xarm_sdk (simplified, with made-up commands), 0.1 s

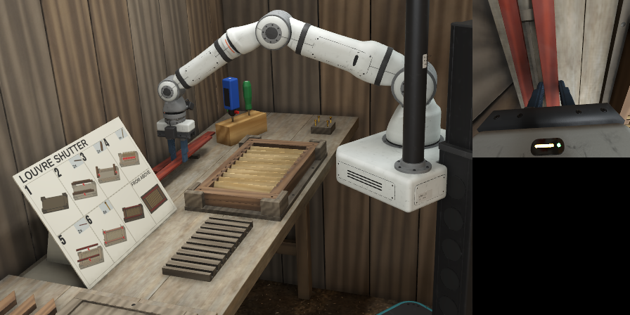R 602 451 54, 0 0 -100, -82 -57 0, 29. Base. Camera -1087 1289 769, 79 -49 -36, -55 -83 -7
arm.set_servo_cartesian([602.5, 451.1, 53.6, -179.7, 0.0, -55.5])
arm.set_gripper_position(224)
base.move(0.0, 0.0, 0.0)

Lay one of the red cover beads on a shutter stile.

arm.set_servo_cartesian([564.9, 427.5, 66.3, -179.9, -0.1, -55.5])
arm.set_gripper_position(145)
